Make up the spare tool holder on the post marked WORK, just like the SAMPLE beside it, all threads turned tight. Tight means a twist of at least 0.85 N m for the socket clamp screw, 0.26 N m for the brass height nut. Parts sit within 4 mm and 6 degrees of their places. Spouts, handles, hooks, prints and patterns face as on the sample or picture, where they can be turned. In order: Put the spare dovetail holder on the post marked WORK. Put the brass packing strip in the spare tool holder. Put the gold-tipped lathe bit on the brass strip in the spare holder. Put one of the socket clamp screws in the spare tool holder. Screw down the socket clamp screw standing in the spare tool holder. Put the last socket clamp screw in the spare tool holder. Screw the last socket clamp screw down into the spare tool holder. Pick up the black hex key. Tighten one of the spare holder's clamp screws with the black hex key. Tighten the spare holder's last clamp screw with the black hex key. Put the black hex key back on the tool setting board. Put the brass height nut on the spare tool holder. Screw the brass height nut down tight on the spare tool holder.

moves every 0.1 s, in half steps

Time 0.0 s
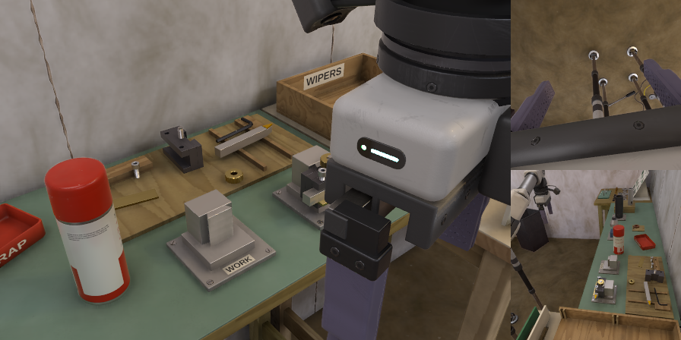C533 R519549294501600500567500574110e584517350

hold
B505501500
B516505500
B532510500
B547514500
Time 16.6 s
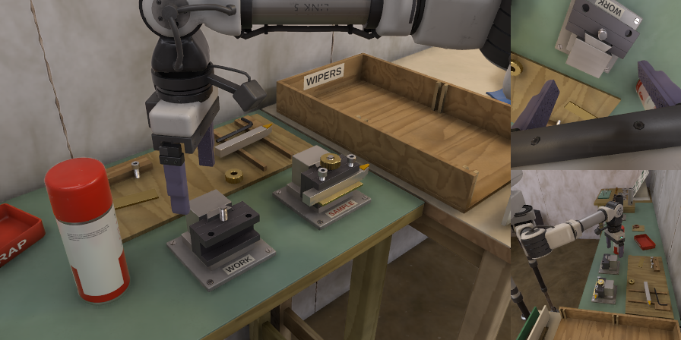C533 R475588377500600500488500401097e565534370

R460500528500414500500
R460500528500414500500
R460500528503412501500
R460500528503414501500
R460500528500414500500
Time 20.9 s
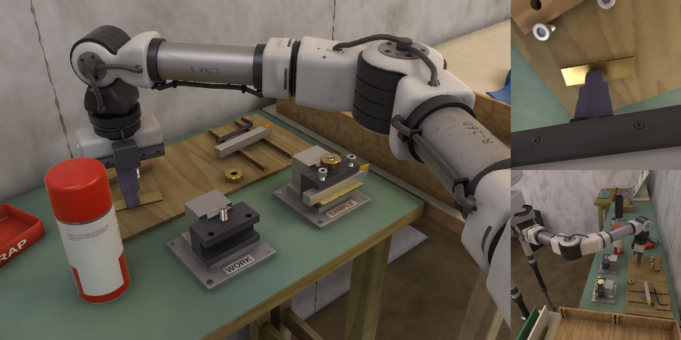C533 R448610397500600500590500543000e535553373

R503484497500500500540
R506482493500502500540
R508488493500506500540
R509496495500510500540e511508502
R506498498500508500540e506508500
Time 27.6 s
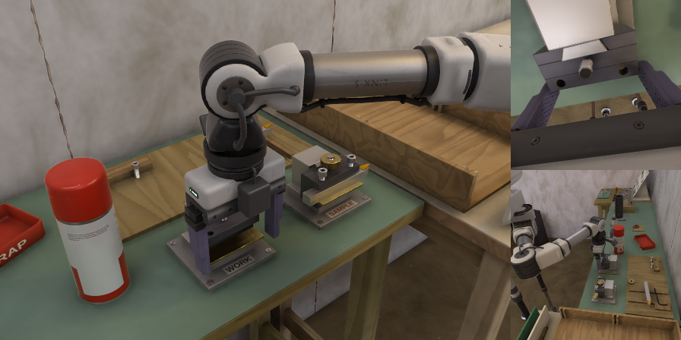C533 R490605364499600501579500561097e581549368

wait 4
R500482500
R500460500
R499434503500502500500
R500422504498510501460
R499436513498528501460
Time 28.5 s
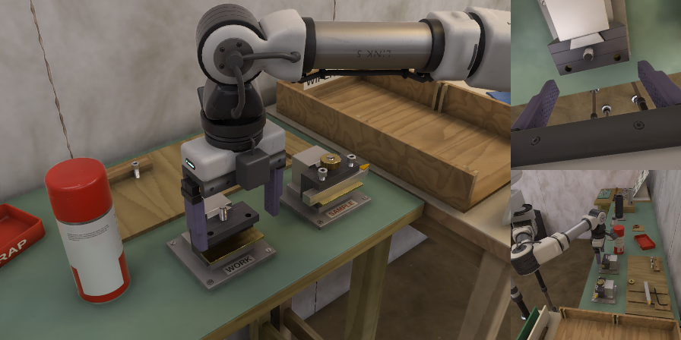C533 R490593364499600501581500559097e581543368

R499462524500546500460
R496486534500564500460
R494496541498576501461
R495500543498584501500
R496500545500584500500
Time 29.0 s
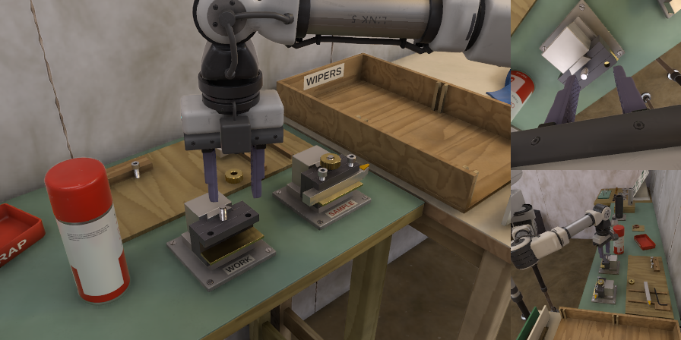C533 R489588373499600500600501508038e580538367

R496500545500584500500
R496500545500584500500
R495500543501584502500
R493500543501584502500
R495500543501584502500
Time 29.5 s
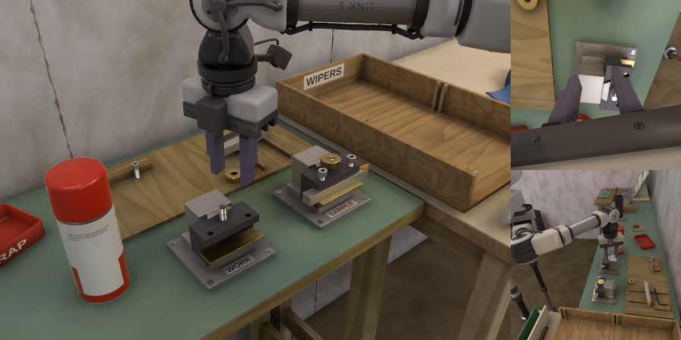C533 R488588384500600501580501440038e577534367

R496500545498584501500
R495500543498584501500
R496500545500584500500
R496500545502584499500
R496500545501584502500
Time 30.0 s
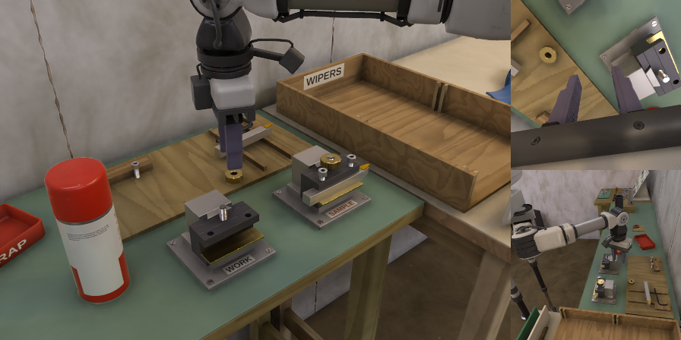C533 R487588395500600500519500402038e573531368

R493500543501584502500
R495500543500584500500
R495500543500584500500
R495500543500584500500
R496500545501584502500
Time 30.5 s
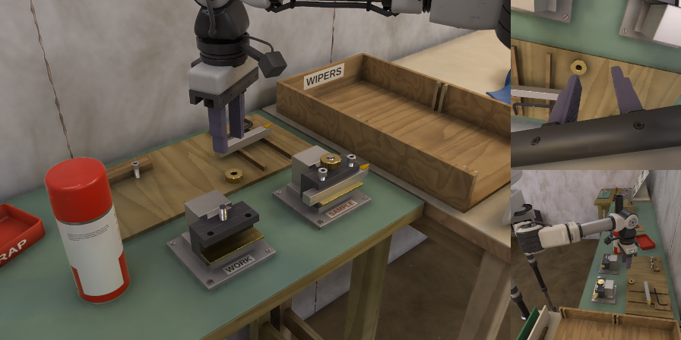C533 R486589405500600500449500414038e568529368

R495500543501584502500
R496500545500584500500
R495498543500584500500
R495498543500584500500
R495500543500584500500
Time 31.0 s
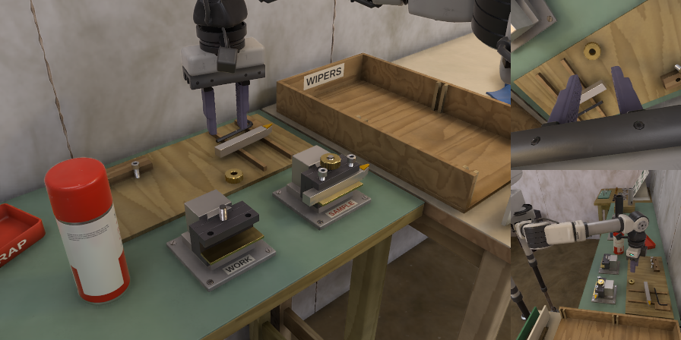C533 R484588416500600500404500470038e562527369

R496500545500584500500
R493502543500584500500
R495500543501584502500
R495504543500584500500
R496518540500582500500
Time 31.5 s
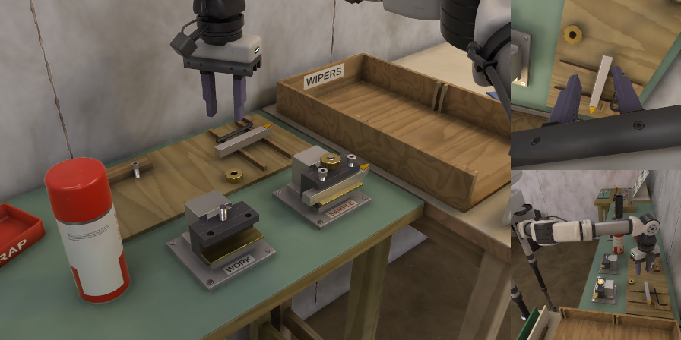C533 R483589427500600499409500542038e553528370

R495534532500574500500
R497546520502552499500
R499544509502530499500
R500530500
hold
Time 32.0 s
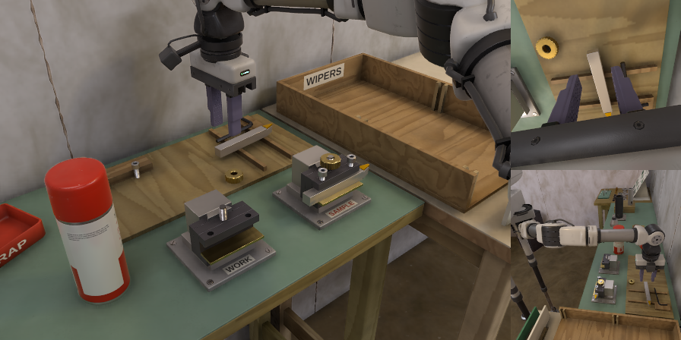C533 R483598432500600500433501574038e549532371

hold
hold
hold
R494512496
R488524492
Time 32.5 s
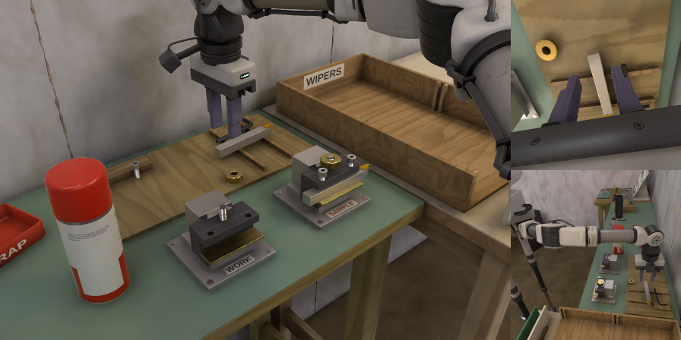C533 R482599431500600500432500574038e549532371

R485538489
R488542490
R493540492
R497532497
R500516500
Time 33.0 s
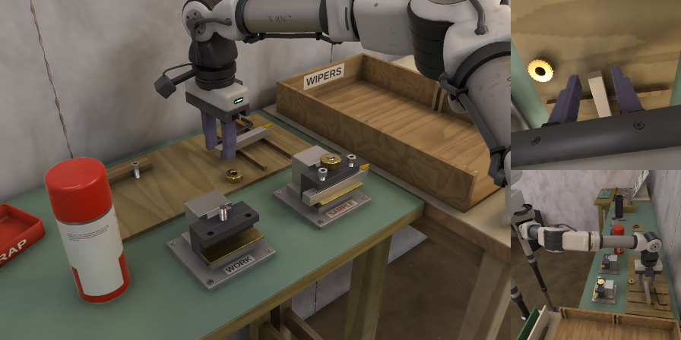C533 R480608429500600500432500574038e549536372

R500506500
hold
R500500500500500500462
hold
hold
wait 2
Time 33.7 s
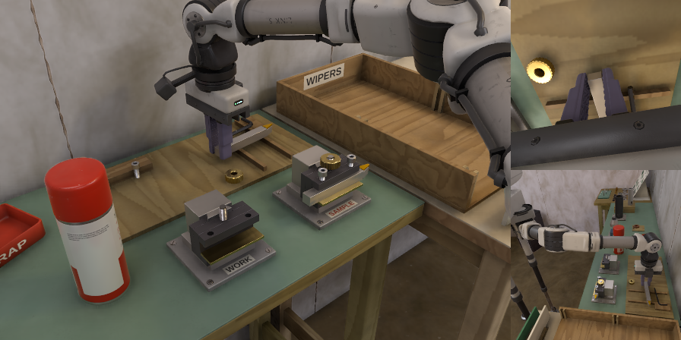C533 R480608429500600500432500574016e549537372

hold
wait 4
R500482500
R500460500
R501426497
R501408487
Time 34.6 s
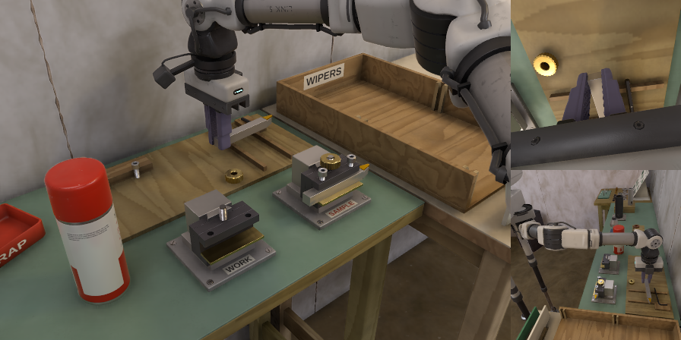C533 R480602429500600500432500574015e549533372

R501414457
R499438425500502500500
R502468399e560470488
R501488386500504500500e563490491
R501500380e558506495
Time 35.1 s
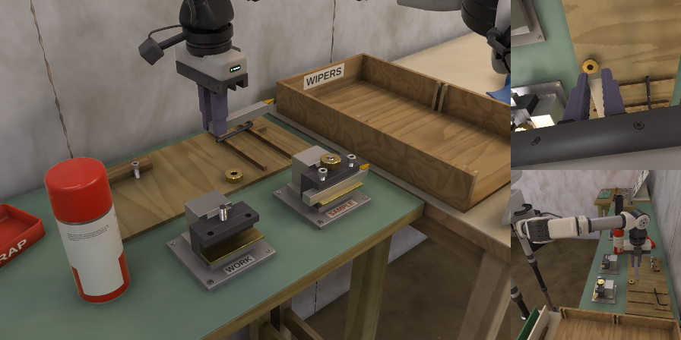C533 R480588411500600500434500575015e560524368

R500502378499504498500e547506495
R502500377499504498500e538496492
R502500377497504499500e532502494
R502500377498504501500e525510497
R500500378e516508498
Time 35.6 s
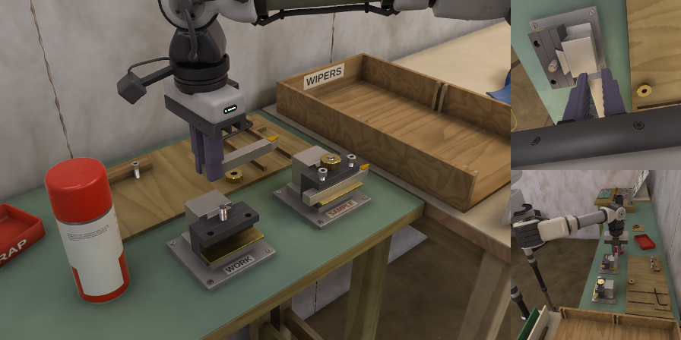C533 R480588381500600500436500577015e570524367

R501504380500504500500
R500512384
R501536408499504498500
R500558438
R499564470
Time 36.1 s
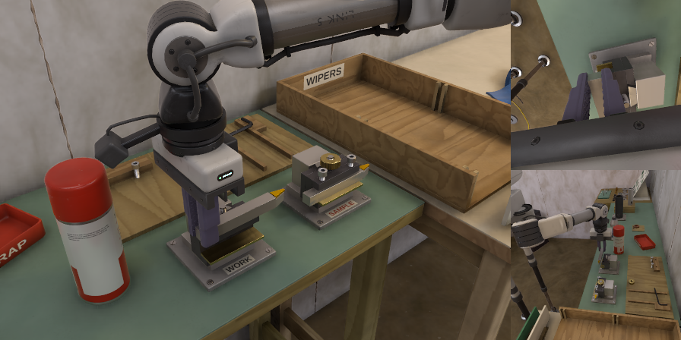C533 R481595356501600500439500579015e570524366

R500552489
R499528498
hold
R500500500
hold
hold
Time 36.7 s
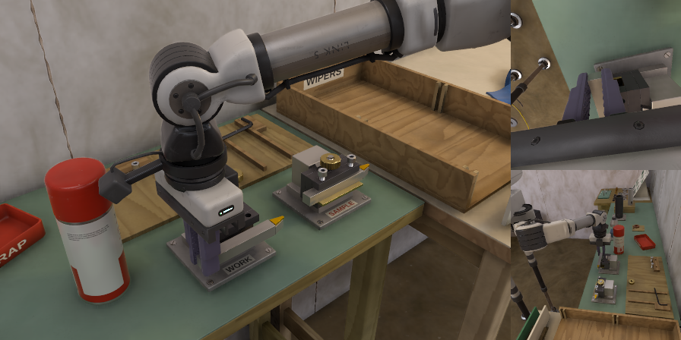C533 R481602355500600500439500579015e569527368

R496502506
R493506509
R492506512
R493504509
R494502507
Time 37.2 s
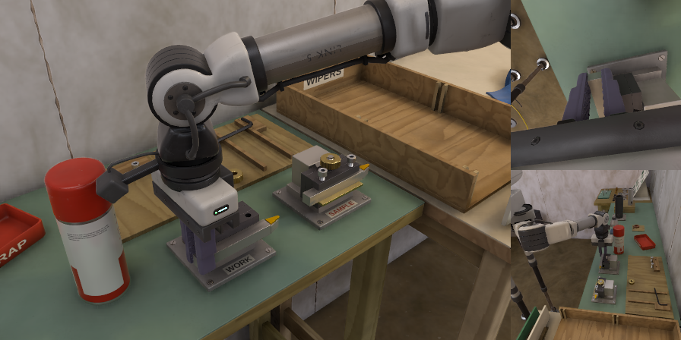C533 R479603357500600500439501579015e567528368

R496502506
R495500508
R493500509
R491500510
R493500509
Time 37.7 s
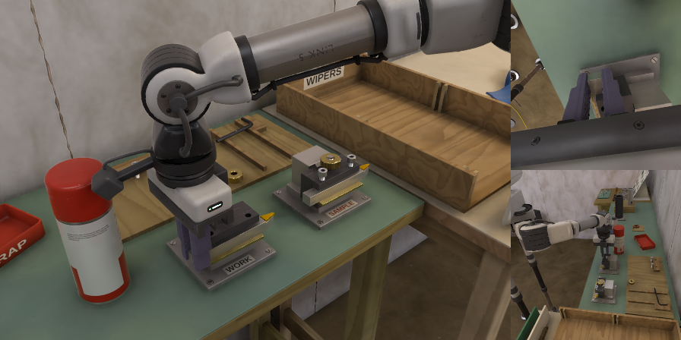C533 R477604359501600500439500579015e566528369

R495500508
hold
R499500503
hold
hold
R499502503501500502513
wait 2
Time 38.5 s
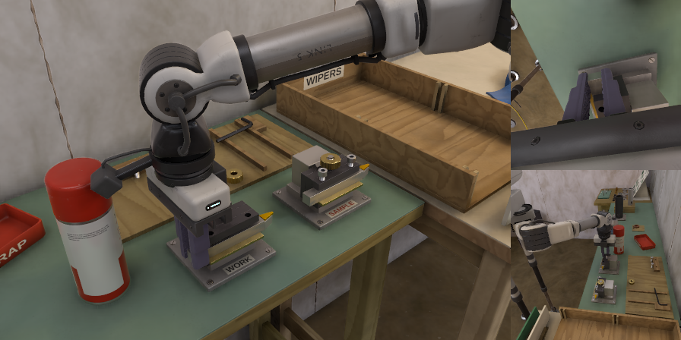C533 R477604359501600500439500579015e565528369

R499502503500500500500
hold
hold
hold
hold
R500482500
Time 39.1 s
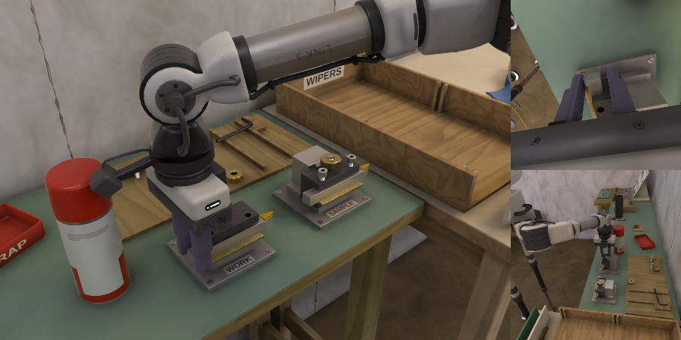C533 R477604360501600500439500579028e565528369

R500460500
R499434503500496500500e505476492
R494424507500488500503e502478493
R481440518500468500500
R471466530500446500500
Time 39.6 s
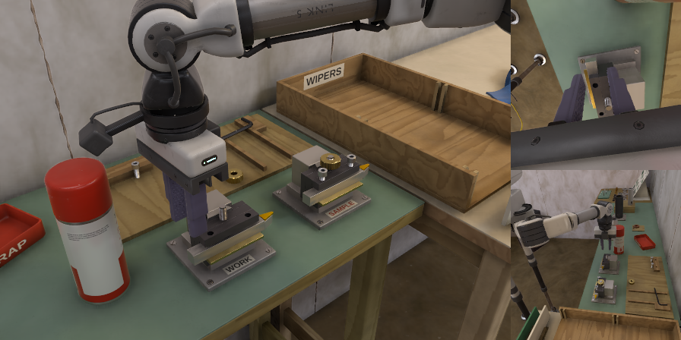C533 R476590361500600500432500573028e565524367

R463490542500428500500
R459498550500420500500
R455502551500416500500
R455500550502416499500
R455500551502414499500
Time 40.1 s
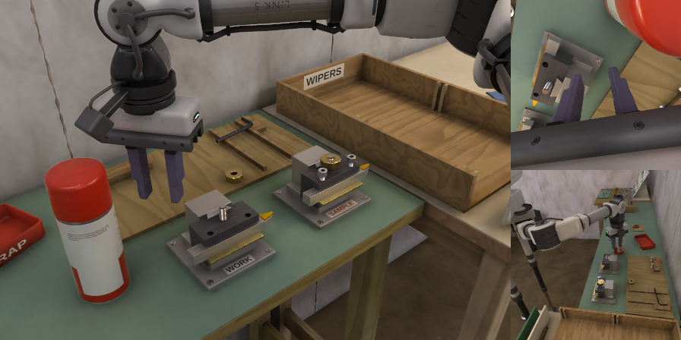C533 R465589373501600500401501515031e556530371

R455500551502414499500
R455502551500414500500
R455500551500416500500
R455500551500416500500
R455500550503414501500
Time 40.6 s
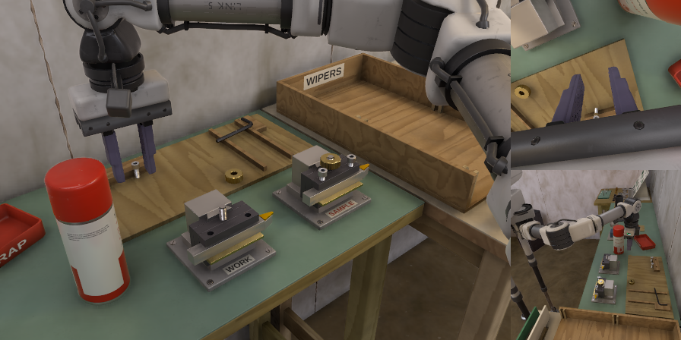C533 R454589386501600499417500445031e543535372

R455500550503414501500
R457500551500414500500
R455500551500414500500
R455500551501414502500
R455500550503414501500
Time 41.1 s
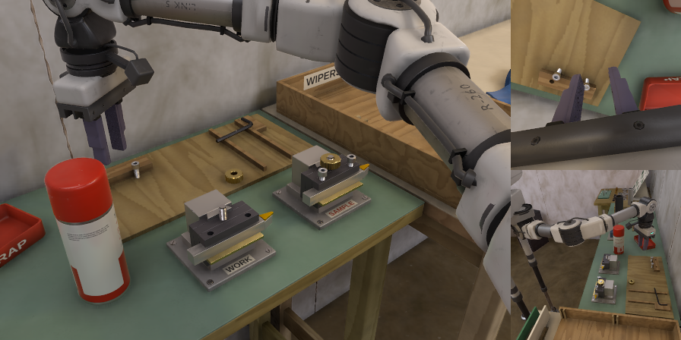C533 R443589399500600499476500403031e528539370

R457504551502416499500
R463526542502422499500
R470548533500434500500
R482558520501456502500
R493550509501476502500
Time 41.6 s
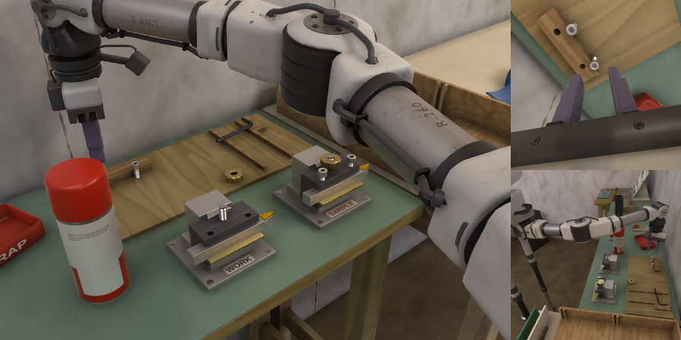C533 R435596408500600499534499406031e514544367

R501530502
hold
hold
hold
R500512500
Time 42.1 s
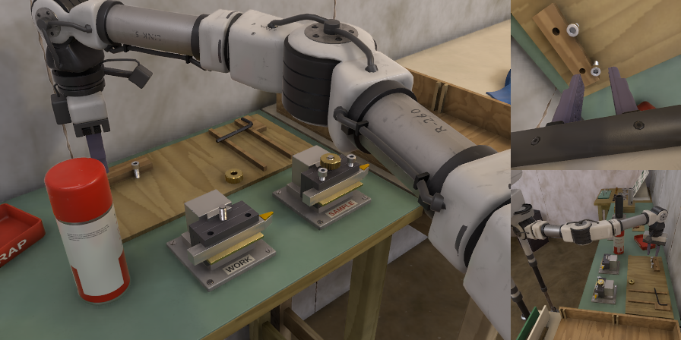C533 R435600408500600500538500408031e515546367

R500524500
R500532500
R500526500
R500516500
hold
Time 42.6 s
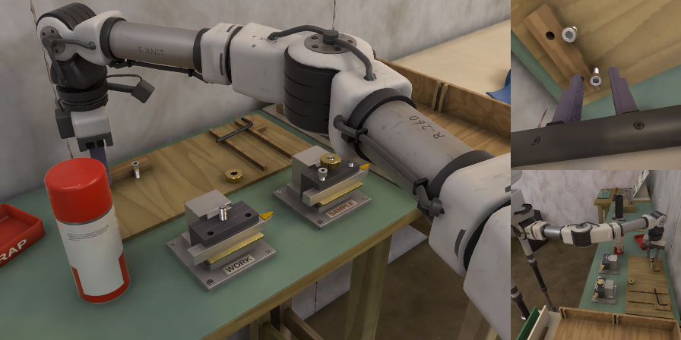C533 R435606408500600500538500407031e516549368

hold
R500500500500500500469
hold
hold
hold
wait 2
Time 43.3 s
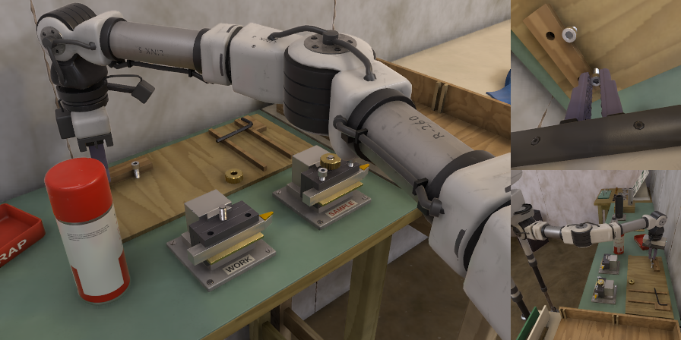C533 R435606408500600500538500407011e516549368

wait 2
R500484500
R500464500
R500434500
R501416497500498500500
R509410490500490500500
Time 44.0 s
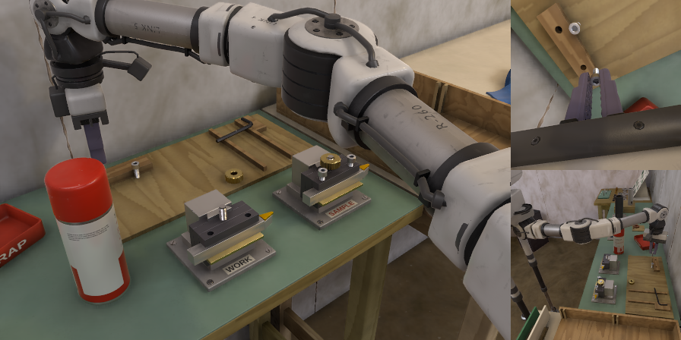C533 R435595408500600500538500408011e515543367

R521422481500478500500
R539450463499460498500
R555476449499444498500
R569494435499430498500e600504526
R576500430500424500500
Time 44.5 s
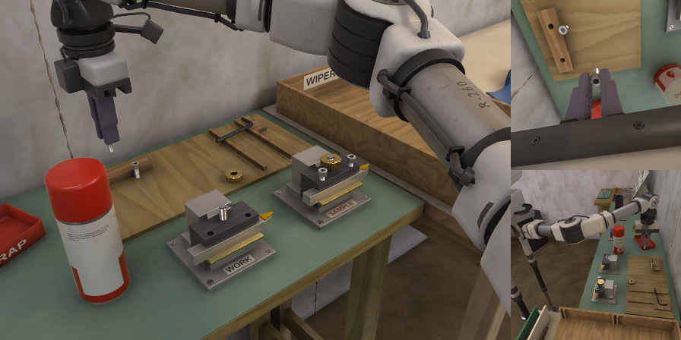C533 R445583398500600501569501428011e530537371

R579502427498420501500
R578502425497420499500
R578502425497420499500
R576502426499420498500
R577500427499420498500
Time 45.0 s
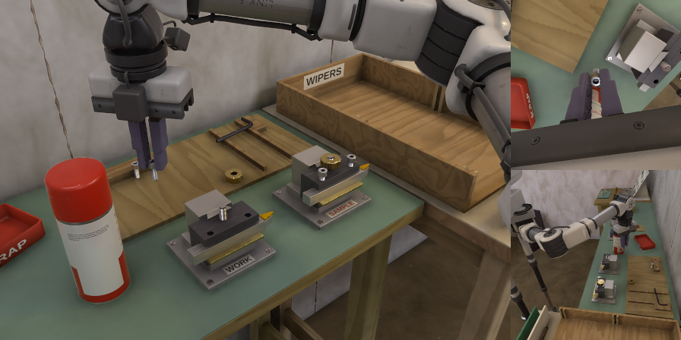C533 R465583380499600501599501488011e554539373

R576500426499420498500e578498491
R575506428497422499500e574488487
R569514435499430498500e568498487
R546526457499452498500e542512492
R520534479497474499500e521520498
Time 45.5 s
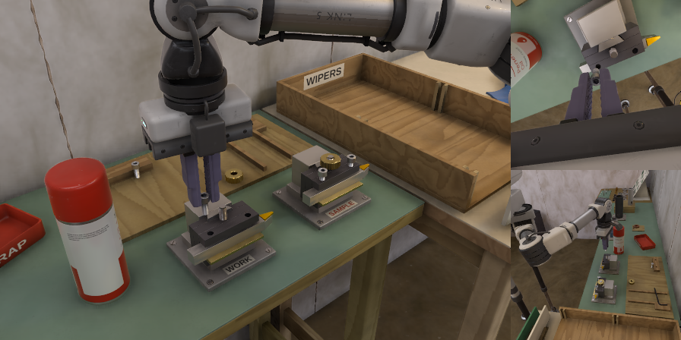C533 R481586364500600501589500546011e571540370

R503526497
R500512500
hold
hold
hold
R500502500
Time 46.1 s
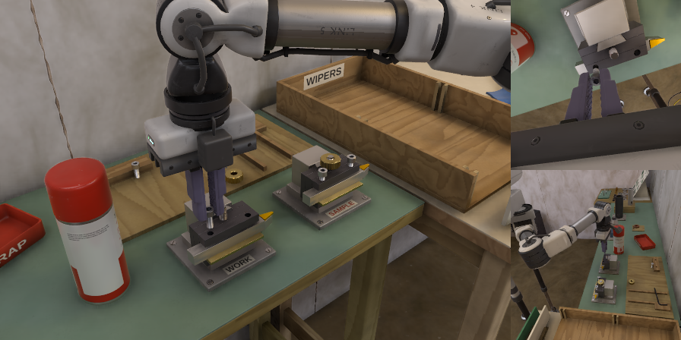C533 R482589364500600499587500550011e571541370

R500506500
R500510500
R498512501
R500512500
R500512500
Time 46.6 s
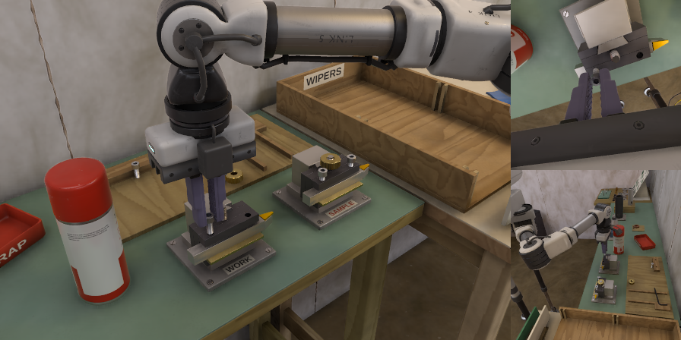C533 R482592364500600499587500550011e571542370

hold
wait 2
R500500500500500500510
R500500500500500500508
hold
hold
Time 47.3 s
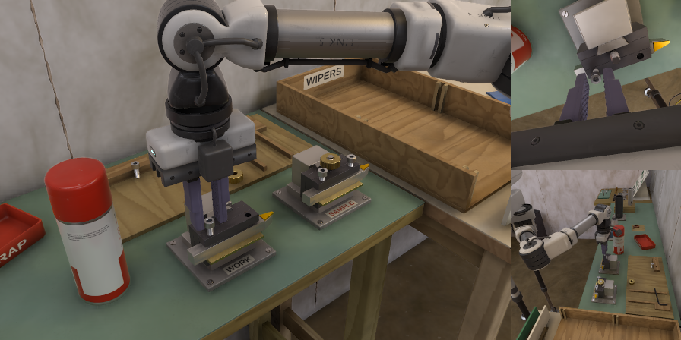C533 R482592364500600499587500550019e572543371

hold
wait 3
R500502500500476500500
R500504500500454500500
R500506500500440500500
R500506500502442499481
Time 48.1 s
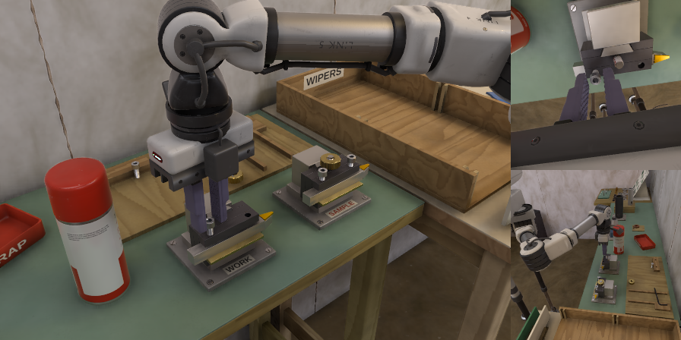C533 R482593364500600499572500570019e571544371

R499504498501462502500
hold
R500500500500498500500
hold
hold
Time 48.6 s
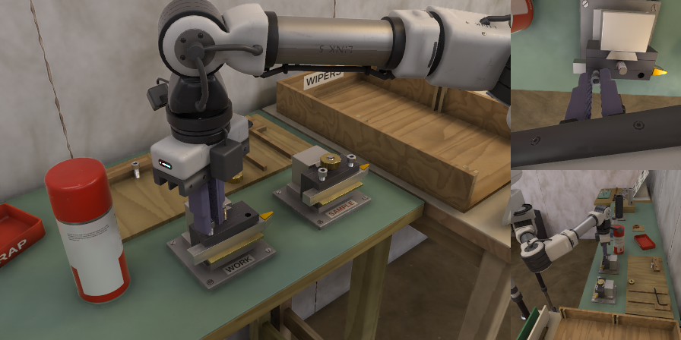C533 R482593363500600500559500581012e571545371

R500500500500546500500
R500500500500592500500
R500500500500618500500
R500500500500620500500
R500500500500620500500
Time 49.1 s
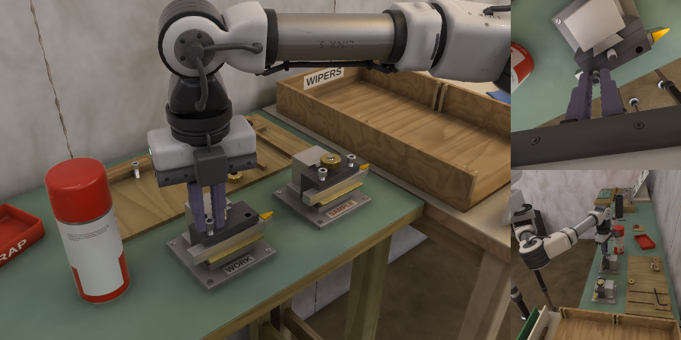C533 R482594364500600500597500524012e572542370

R500500500500620500500
R500500500501620502500
R500500500501620502500
R500500500499620503500
R498500501499620503500
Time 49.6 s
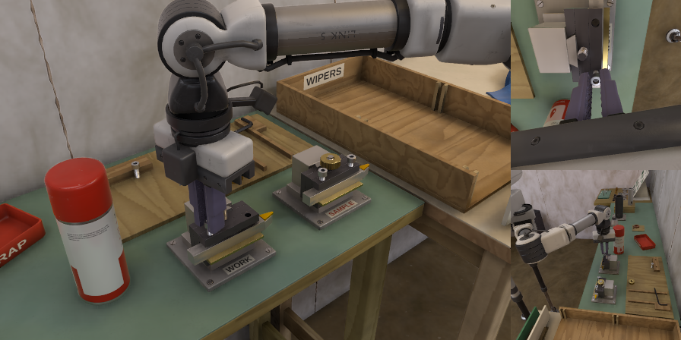C533 R482594363500600500570500429012e572535369

R498500501500620500500
R498500501500620500500
R498500501500620500500e498476494
R498500501501620502500
R498500501501618502500
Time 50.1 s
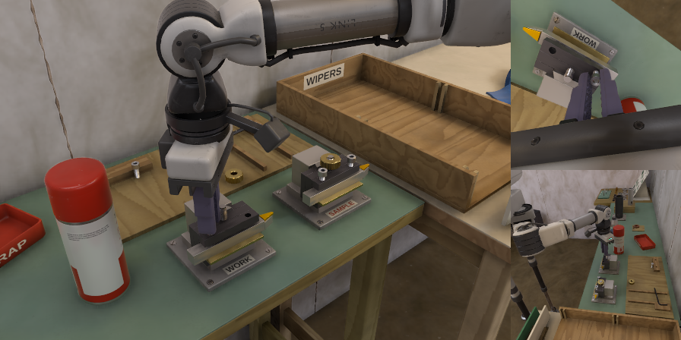C533 R482594363500600500475500403012e572529368

R498500501501618502500
R499500503500620500500e501490497
R499500503501620502500e503504501
R499500503501620502500
R499500503501620502500e502498499
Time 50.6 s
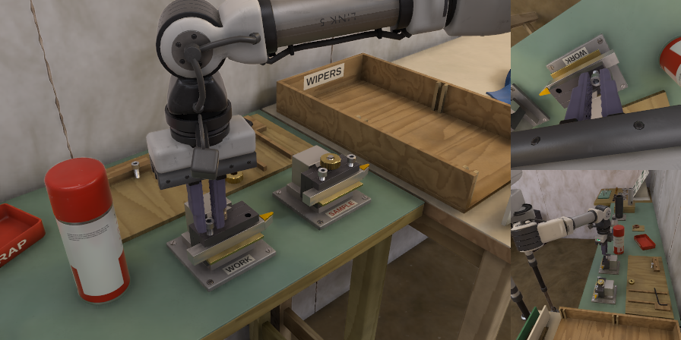C533 R482594363500600500404500471012e571525366

R501500502500620500500e503506501
R501500502499612503510
R501500502501574502508
R501500502500532500500
hold
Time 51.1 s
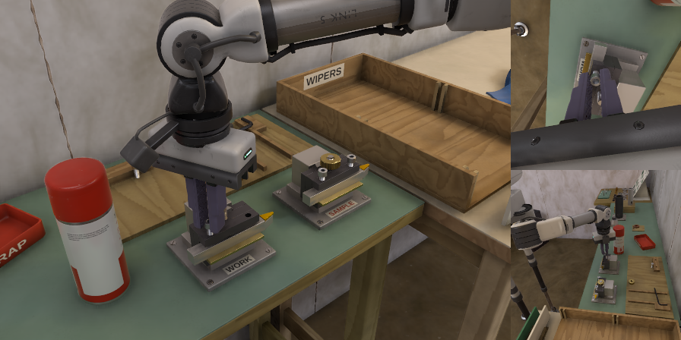C533 R482594363500600500410500544016e572524366

hold
hold
hold
hold
R500500500500454500500
R500500500500408500500
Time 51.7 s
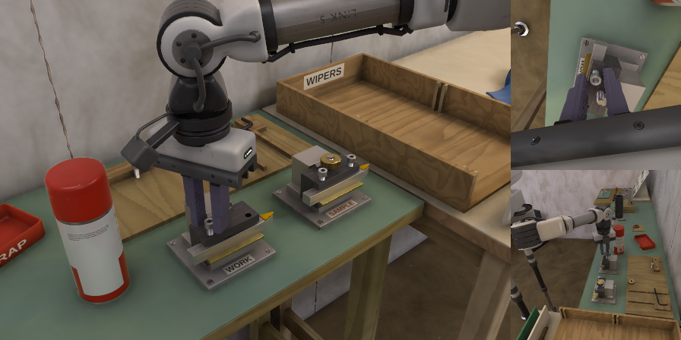C533 R482594364500600500407500535020e572525366

R500500500500382500500
R500502500502382499500
R500500500502380499500
R500500500500380500500e504536509
R500500500500380500500
